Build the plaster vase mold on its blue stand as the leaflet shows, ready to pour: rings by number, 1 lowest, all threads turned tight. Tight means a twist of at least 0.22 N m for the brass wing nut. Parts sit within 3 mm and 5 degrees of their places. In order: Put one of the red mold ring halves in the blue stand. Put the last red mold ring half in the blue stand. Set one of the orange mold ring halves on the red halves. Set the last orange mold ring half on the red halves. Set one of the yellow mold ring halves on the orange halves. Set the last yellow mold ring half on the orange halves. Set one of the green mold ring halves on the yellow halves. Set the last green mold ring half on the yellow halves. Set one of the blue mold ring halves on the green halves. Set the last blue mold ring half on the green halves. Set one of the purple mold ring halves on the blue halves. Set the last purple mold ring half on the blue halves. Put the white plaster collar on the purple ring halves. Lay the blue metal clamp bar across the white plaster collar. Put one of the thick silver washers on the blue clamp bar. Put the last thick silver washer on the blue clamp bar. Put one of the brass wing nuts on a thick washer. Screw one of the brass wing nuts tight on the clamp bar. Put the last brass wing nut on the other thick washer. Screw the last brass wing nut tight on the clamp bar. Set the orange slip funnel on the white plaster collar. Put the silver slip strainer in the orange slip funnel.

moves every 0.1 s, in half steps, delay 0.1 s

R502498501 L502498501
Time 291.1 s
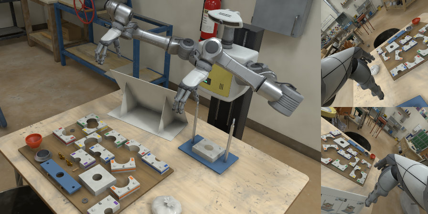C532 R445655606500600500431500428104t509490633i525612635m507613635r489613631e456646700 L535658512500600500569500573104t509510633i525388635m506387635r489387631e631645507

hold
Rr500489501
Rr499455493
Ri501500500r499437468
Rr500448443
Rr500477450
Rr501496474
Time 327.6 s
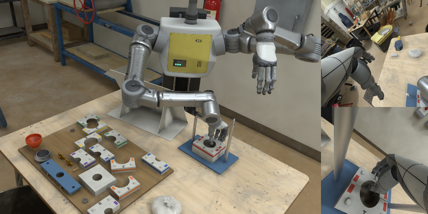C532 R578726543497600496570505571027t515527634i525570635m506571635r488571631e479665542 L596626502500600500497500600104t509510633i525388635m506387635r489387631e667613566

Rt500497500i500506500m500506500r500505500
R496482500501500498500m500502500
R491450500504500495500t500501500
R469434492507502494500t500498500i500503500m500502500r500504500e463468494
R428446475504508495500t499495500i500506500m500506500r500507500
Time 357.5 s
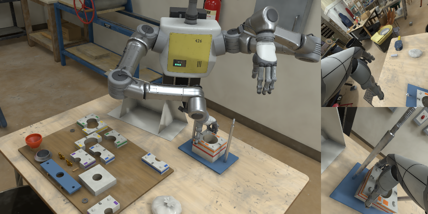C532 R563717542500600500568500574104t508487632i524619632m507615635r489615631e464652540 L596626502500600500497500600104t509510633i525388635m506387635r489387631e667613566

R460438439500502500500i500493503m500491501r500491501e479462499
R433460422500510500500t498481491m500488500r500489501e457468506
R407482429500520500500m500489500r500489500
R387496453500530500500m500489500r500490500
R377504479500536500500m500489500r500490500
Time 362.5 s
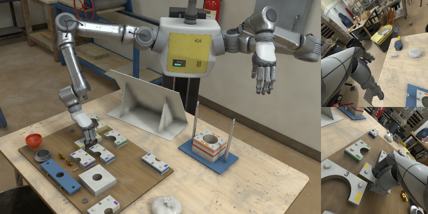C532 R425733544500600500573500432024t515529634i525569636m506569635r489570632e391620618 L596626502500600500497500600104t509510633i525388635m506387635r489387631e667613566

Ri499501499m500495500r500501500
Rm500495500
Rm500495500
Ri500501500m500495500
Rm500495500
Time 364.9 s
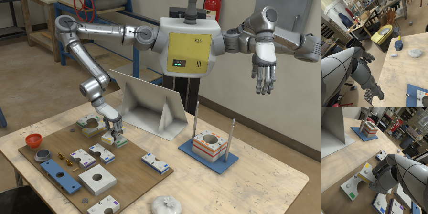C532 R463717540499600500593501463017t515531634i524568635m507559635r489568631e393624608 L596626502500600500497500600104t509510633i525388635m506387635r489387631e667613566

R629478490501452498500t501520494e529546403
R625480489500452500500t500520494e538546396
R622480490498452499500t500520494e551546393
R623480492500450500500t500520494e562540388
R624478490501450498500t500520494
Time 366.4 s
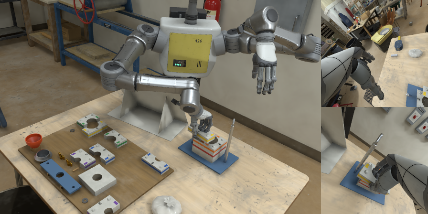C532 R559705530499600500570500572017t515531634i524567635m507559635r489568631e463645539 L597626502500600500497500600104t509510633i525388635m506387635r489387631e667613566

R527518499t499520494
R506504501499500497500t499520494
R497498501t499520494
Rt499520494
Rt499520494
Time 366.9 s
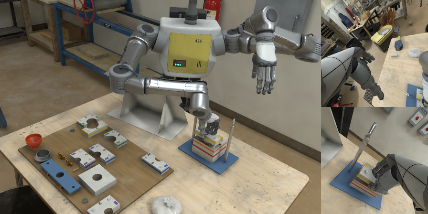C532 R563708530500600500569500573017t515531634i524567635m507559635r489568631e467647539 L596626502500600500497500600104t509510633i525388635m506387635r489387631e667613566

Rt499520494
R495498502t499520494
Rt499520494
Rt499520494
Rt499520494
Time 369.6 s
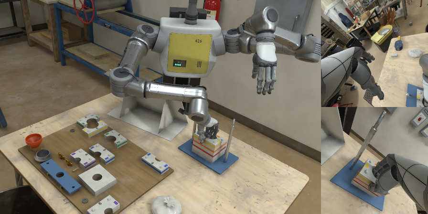C532 R563714530502600499567499575026t515526634i525572635m507565636r489573631e468651539 L596626502500600500497500600104t509510633i525388635m506387635r489387631e667613566

R496486503t500499500i500502500
R495456502501500503500t500502500
R479436499501504503500t501505500i500498500m500497500r500497500
R437444492501512503500t501506500i500495500r500496500e440462509
R397466489500522500500i500498500m499498500e399472525
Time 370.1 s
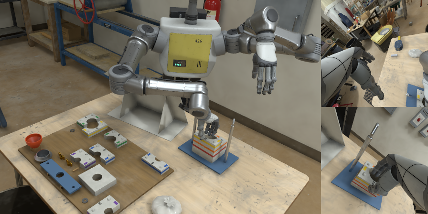C532 R560705529500600500568500573033t515526634i525576635m507574636r489575631e461644540 L597626502500600500497500600104t509510633i525388635m506387635r489387631e667613566

R378486486500528500500t500499500m500499499r499500500e384482538
R374500485502532501500t500499500i501500500r499500500e384490549
R377506484502536501500t500507499i500495499m500497499e392490555
R378508486502540501500t500500501i500499500m500500501r501500500e391490566
R379508489500542500500t500501500i499500500r501500500e397490573
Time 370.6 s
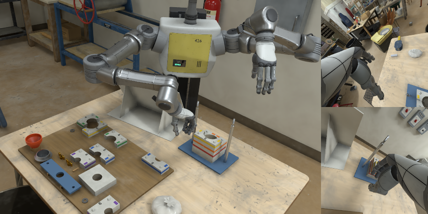C532 R529703525500600500586500551024t515531634i525571635m507571635r488573631e431640554 L596626502500600500497500600104t509510633i525388635m506387635r489387631e668613566

R377506493500544500500t500498500i500501500e402486580
R379508502500546500500e411476584
R381510512502546501500
R384512520502546501500
R384514529499546502500i500500501
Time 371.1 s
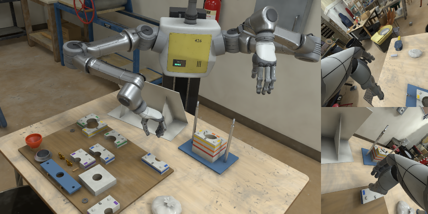C532 R497706525500600500599500512026t515530634i525572635m507572636r489573631e406634578 L596626502500600500497500600104t509510633i525388635m506387635r489387631e668613566

R388514540499546502500
R393514549500546500500
R397516557500546500500
R400518565500544500500
R402520571500542500500
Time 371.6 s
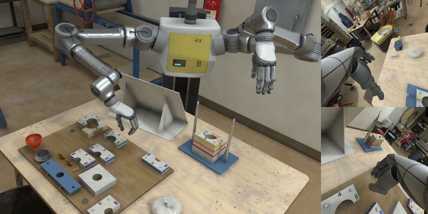C532 R468710537500600500595500470026t515530634i525572636m507572636r489573631e393622608 L596626502500600500497500600104t509510633i525388635m506387635r489387631e667613566

R404520572500540500500
R405520574502536501500
R405520574502532501500
R408528572501530503500
R420536562499524502500
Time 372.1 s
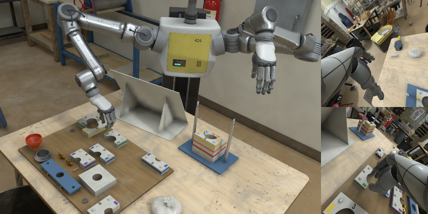C532 R442716556501600500580500440026t515530634i525572636m507572636r489573631e393606630 L596626502500600500497500600104t509510633i525388635m506387635r489387631e667613566

R447546541500512500500
R472544522502504501500
R489526508
hold
R501496503499500502500
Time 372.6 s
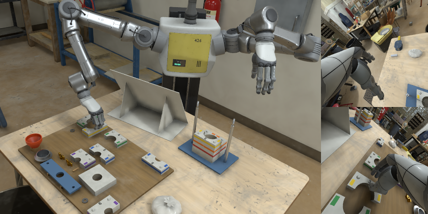C532 R432725563500600501574500433026t515530634i525572636m507572636r489573631e393607630 L596626502500600500497500600104t509510633i525388635m506387635r489387631e667613566

hold
hold
hold
hold
hold
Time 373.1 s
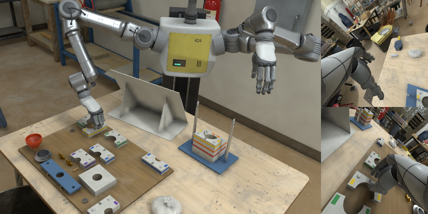C532 R432725563500600500574500433026t515530634i525572636m507572636r489573631e393606630 L596626502500600500497500600104t509510633i525388635m506387635r489387631e667613566

R504496502
hold
R504498502
hold
hold
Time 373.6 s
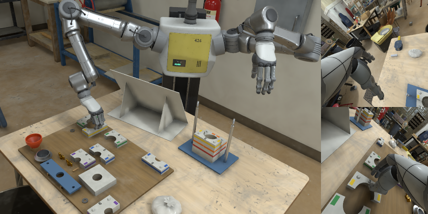C532 R432725563500600500574500433026t515530634i525572636m507572636r489573631e393606630 L596626502500600500497500600104t509510633i525388635m506387635r489387631e667613566

R502516501
R499534502
R499540502
R499534502
R501520503
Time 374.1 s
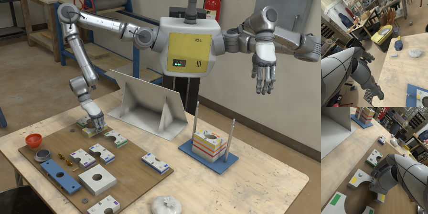C532 R432732563500600500574500433026t515530634i525572636m507572636r489573631e392612627 L596626502500600500497500600104t509510633i525388635m506387635r489387631e667613566

hold
hold
Ri500497500m500497500r500499500
Rt500503501i500494500m500494500r500495500
Ri500493500m500494500
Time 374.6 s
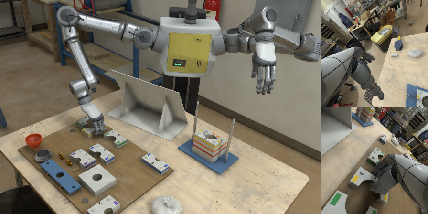C532 R432733563500600500574500433024t515530634i525570636m507570636r489572631e392613627 L596626502500600500497500600104t509510633i525388635m506387635r489387631e667613566

Rt501504500i500493499m500494499r500495500
Rt501506500i500493500m500494500r500495500
Rt500501500i500499500m500494500r500495500
Rt501506499i499497499m500499499r500494500
Rt501514495i499493496m499497497r500494500
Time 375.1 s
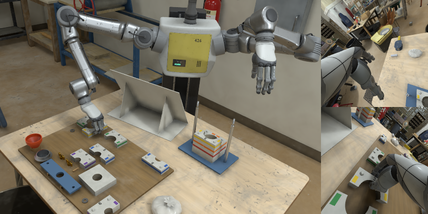C532 R432733563500600500574500433015t515532635i525564636m507563637r489564631e392613627 L596626502500600500497500600104t509510633i525388635m506387635r489387631e667613566

Rt502523492i498489495m499496496r500497499
Rt502523492m500495497r500496498
Rt502522493i498489497m500494498r500495498
Rt502521493i499488496r500496499
Rt502521493
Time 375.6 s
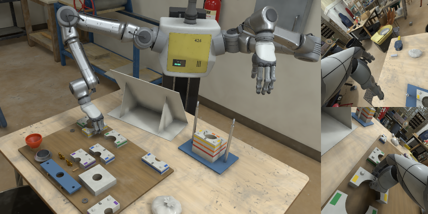C532 R432734563500600500574500433013t516534634i524563635m507563635r489563632e392613627 L596626502500600500497500600104t509510633i525388635m506387635r489387631e667613566

Rt502522493
Rt502522493i498489496
R502492501t502522493
R500464500t502522493
R506432496500498500500t502522493r500495498
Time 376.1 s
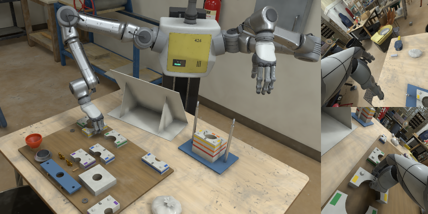C532 R432733563500600500574500433013t516534634i525563635m507563635r489563632e392611628 L596626502500600500497500600104t509510633i525388635m506387635r489387631e667613566

R533416478500492500500t502522493
R563418457501486498500t501522492
R579438436500480500500t501522492r500496498
R589458425500474500500t501522492
R593468420500470500500t501522493e495560418
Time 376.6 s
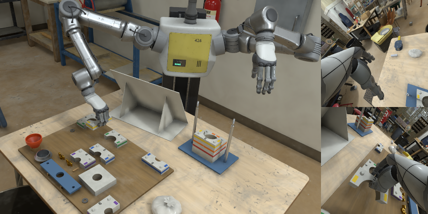C532 R445715553500600500582500442012t516534634i524563635m506563635r489562631e392611624 L596626502500600500497500600104t509510633i525388635m506387635r489387631e667613566

R593470420501468498500t501522493e504558402
R597470422498464499500t501522493m500495498r500497499
R598472425498462499500t501522492
R599472427498462499500t501522492
R603472432498460499500t501522492
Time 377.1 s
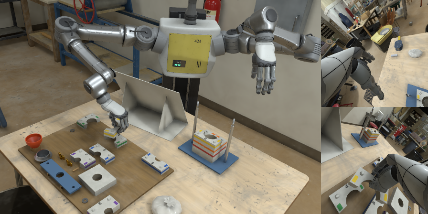C532 R469708532500600500596500471013t516534634i524563635m507563635r489563631e396625598 L596626502500600500497500600104t509510633i525388635m506387635r489387631e667613566

R608474441498460499500t501521493r500496498
R613476449500458500500t501521493
R618478461500458500500t501521493e576532386
R622478472497458501500t501521493r500497499e584524394
R623480483497458501500t500521493e591522402
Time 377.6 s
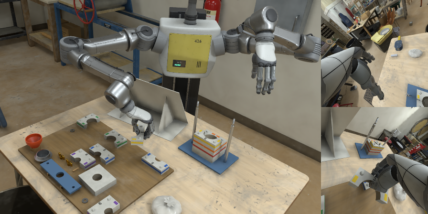C532 R498702517500600501600500508013t516534634i524563635m507563635r489563631e414635568 L596626502500600500497500600104t509510633i525388635m506387635r489387631e667613566

R625482493498458499500t500521493e599522408
R626484500498460499500t500521493e607518414
R625488508498460499500t500521493e609516424
R625488517500462500500t500521493
R623488525500464500500t500521493
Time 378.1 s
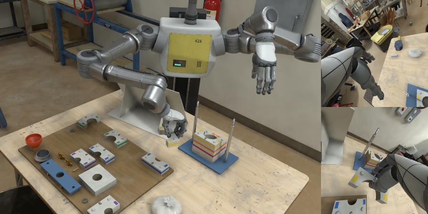C532 R531699516500600500589500545013t516534634i524563635m507563635r489563631e440639547 L596626502500600500497500600104t509510633i525388635m506387635r489387631e667613566

R621490533498468499500t500521493
R617492542498470499500t500521493e609506461
R608496556498472499500t500521493e601504470
R602500569498476499500t500521493e594508478
R592506581499484497500t500521493e578510486
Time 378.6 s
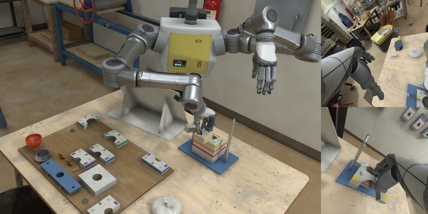C532 R562698527499600500573501568013t516534634i524563635m507563635r489563631e468641538 L597626502500600500497500600104t509510633i525388635m506387635r489387631e667613566

R579510584501490498500t500521493e566510492
R558522570t500521493
R538530547t500521493
R516522523t499521493
R503508508t499521492
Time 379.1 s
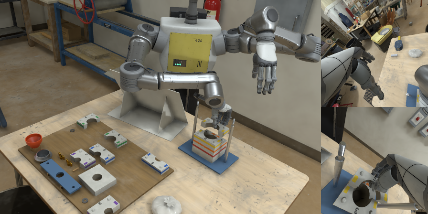C532 R579703543499600500568500573013t516534634i524563635m507563635r489563631e479644537 L597626502500600500497500600104t509510633i525388635m506387635r489387631e667613566

Rt499521492
Rt499521493
Rt499521493
Rt499521493
Rt499521493
R495498502t499521493r500496498
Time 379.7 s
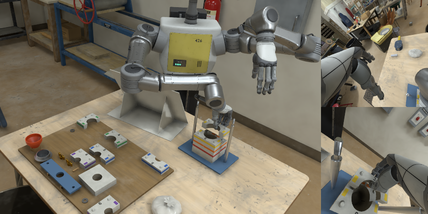C532 R579704543500600500569500573013t516534634i524563635m507563635r489563631e479645537 L597626502500600500497500600104t509510633i525388635m506387635r489387631e668613566

Rt499521493
Rt499521493
Rt499521493r500497499
Rt499521493i499490496
R500500504500498500500t499521493
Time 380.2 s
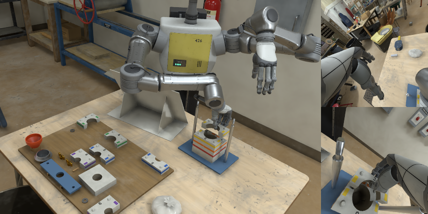C532 R579704543500600500569500573013t516534634i525563635m507563635r488563631e479645537 L597626502500600500497500600104t509510633i525388635m506387635r489387631e667613566

R501506507t499521493
R501516507500498500500t499521493
R500522504t498521493
R499524502t498521493
R497520501t498521493
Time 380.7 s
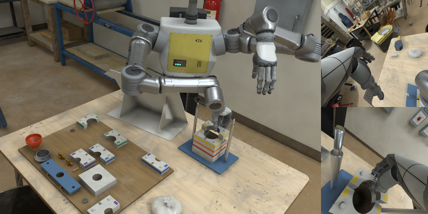C532 R579709544500600500568500574013t516534634i525562635m507563635r488563631e480648537 L597626502500600500497500600104t509510633i525388635m506387635r489387631e667613566

R496516500t498521493
R494510499t498521493
R494510499t498521493
R496512500t498521493
R497510501t498521493
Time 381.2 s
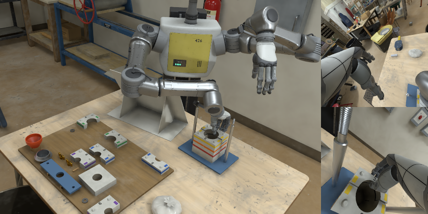C532 R579713544500600500568500574013t516534634i525562635m507563635r488563631e479650538 L596626502500600500497500600104t509510633i525388635m506387635r489387631e667613566

R499504502t498521493
Rt498521493
Rt498521493
Rt498521493
Rt499511497i499495499m500497499r500498499
R499498502t500499500i500499500m500499500r500499500
Ri500501500m500501500r500501500
hold
R497498501t500500499i500501500m500502500r500502500
Ri500501500r500502500
Rt499496500i500506500m500505500r500505500
